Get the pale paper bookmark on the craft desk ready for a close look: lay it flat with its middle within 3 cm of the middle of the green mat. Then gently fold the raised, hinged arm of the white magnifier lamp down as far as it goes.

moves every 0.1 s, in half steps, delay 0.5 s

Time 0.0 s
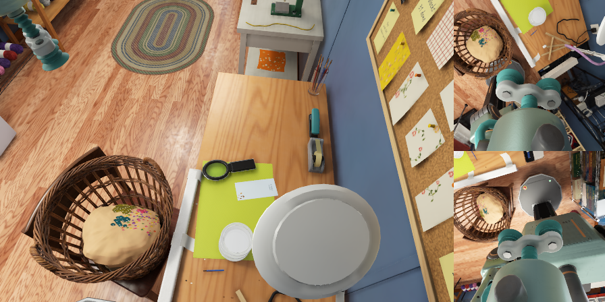C555 R425571234500600500486500401040e389543173 L446555327523597497559484421040e392539279

hold
R500504500 L500504500
R500516500e500516500 L500516500e500516500
R498532500e502534498 L498532500e500534500
R500546500e500544500 L500546500e500544500
R502554498e493542505 L502554500e499544504
R500552500e493540505 L502552500e499542504
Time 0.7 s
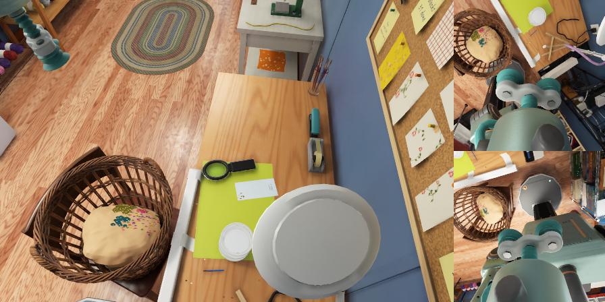C555 R426571234500600500486500401040e389543173 L446555327523597497559484421040e392539279

R498544500e498542502 L500546500e500542500
R498538500e502544498 L498538500e500542498
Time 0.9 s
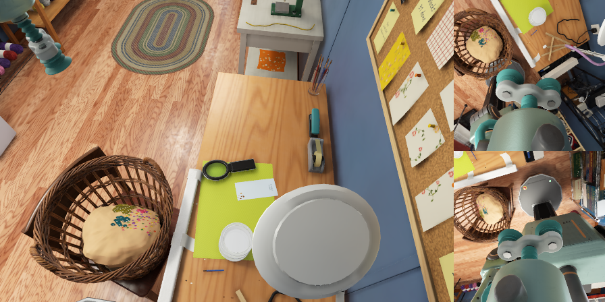C555 R426573234500600500486500401040e389544173 L446558327523597497559484421040e392540280

R500542500e502544500 L498540498e500542498
R500542498e502542500 L500540498e500542498
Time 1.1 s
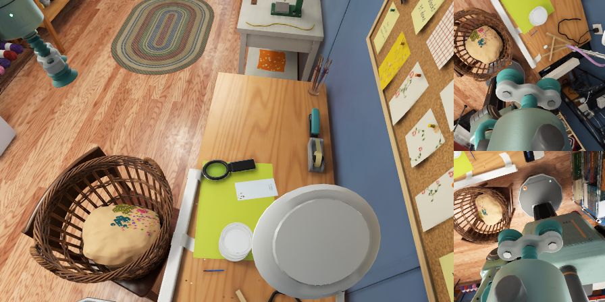C555 R426579234500600500486500401040e389549173 L446563327523597497559484421040e392545280

R500540500e500542500 L500540500e500542500
R500534500e503544496 L500534500e500542498
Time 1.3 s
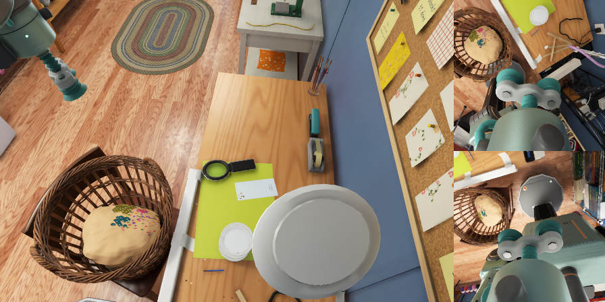C555 R426584234500600500486500401040e388553174 L446568327523597497559484421040e392549280

R500522500e507538493 L498522500e501536496
hold
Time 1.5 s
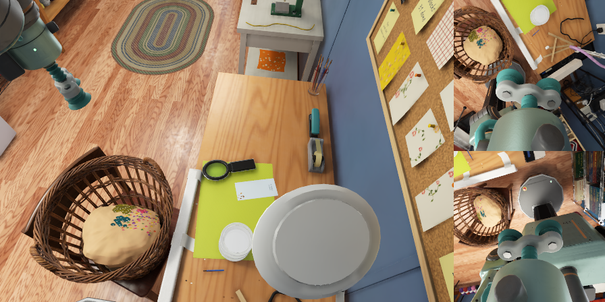C555 R425588234500600500486500401040e388558174 L446573327523597497559484421040e392554280

hold
hold
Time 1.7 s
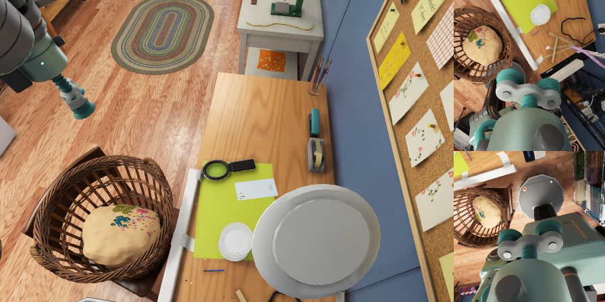C555 R426593234500600500486500401040e388562174 L446577326523597497559484421040e392558280

hold
hold
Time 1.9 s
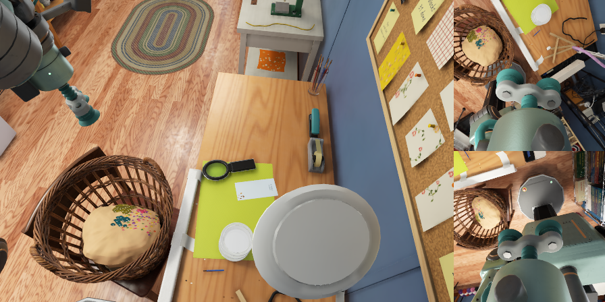C555 R426596234500600500486500401040e389567174 L446581327523597497559484421040e392563280

L507500507504502501500
L514500515508506501500
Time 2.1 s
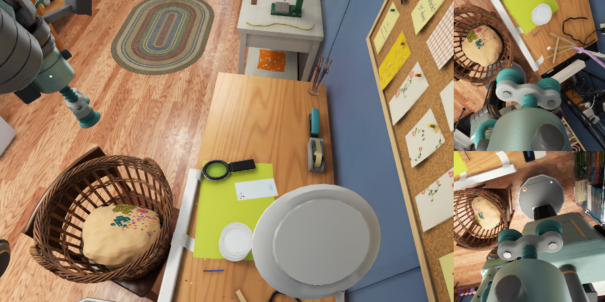C555 R426597234500600500486500401040e389569173 L446581326523597497559484421040e392565279

L527502527515512505500e514502521
L539504540523516506500e519504528
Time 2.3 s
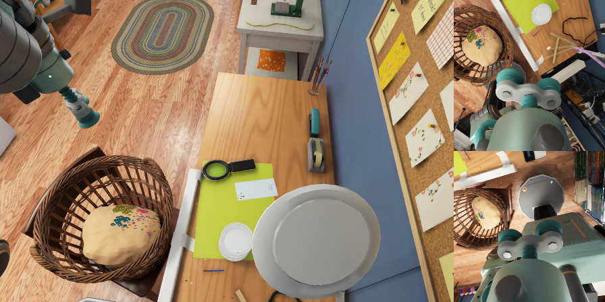C555 R426597234500600500486500401040e389569173 L446581326523597497559484421040e392565279

L550504550530520505500
L555506555530522505500
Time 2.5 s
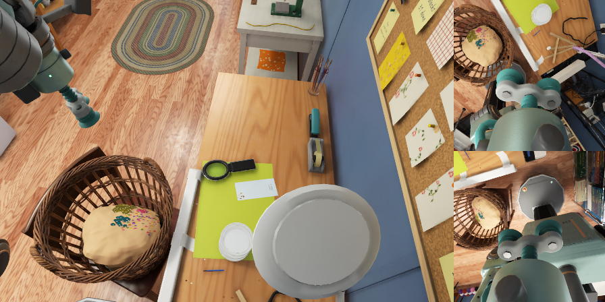C555 R426597234500600500486500401040e389569173 L446581327523597498559484421040e392565279

L561508556530526505500
L568510559530528503500
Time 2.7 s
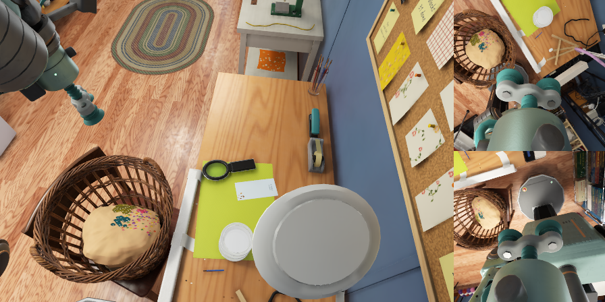C555 R426597234500600500486500401040e389569173 L448581329522598501557487419040e394565280

L574514562528528501500
L577518565525528496500
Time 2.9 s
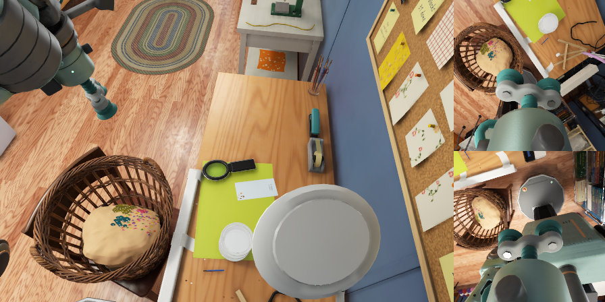C555 R426597234500600500486500401040e389569173 L453581333520598508552497415040e396566283

L583522568522526492500
L587528571519524487500e516518576
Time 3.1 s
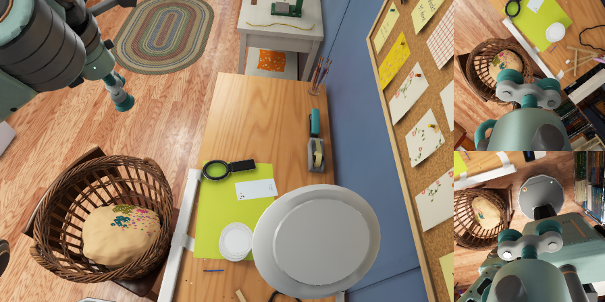C555 R426597234500600500486500401040e389569173 L459582339519597517544507411040e400567286

L583536570515520484500
L579542569514518480500
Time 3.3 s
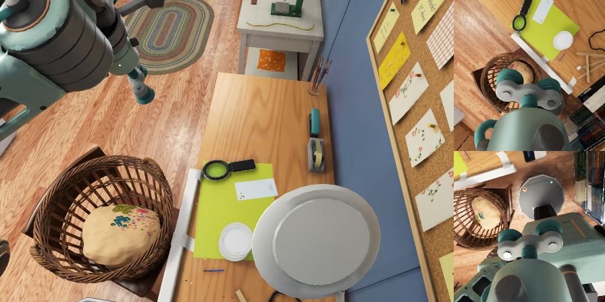C555 R426597234500600500486500401040e389569173 L466583345520595525535517408040e405569291

L573554566510512479500
L570564562508508481500
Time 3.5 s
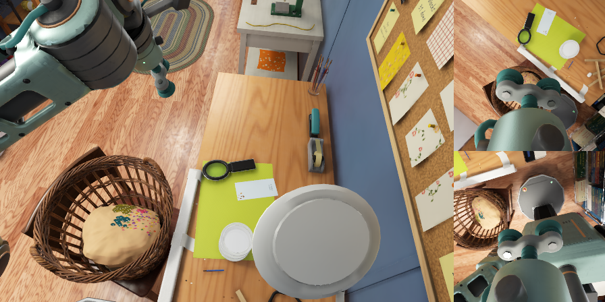C555 R426597234500600500486500401040e389569173 L475585352524592531525525406040e409571297

L567574555507506483500
L565584546507504483500
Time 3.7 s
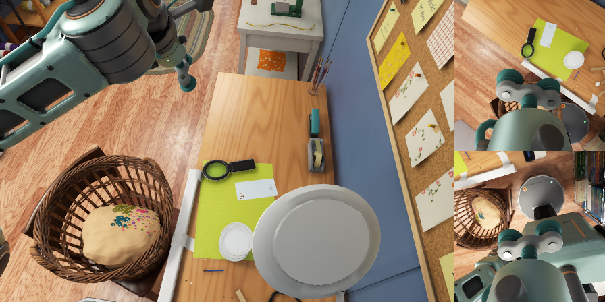C555 R426597234500600500486500401040e389569173 L484589360530589534519529406040e412573304

L561592534505502485500
L557596523505504485500
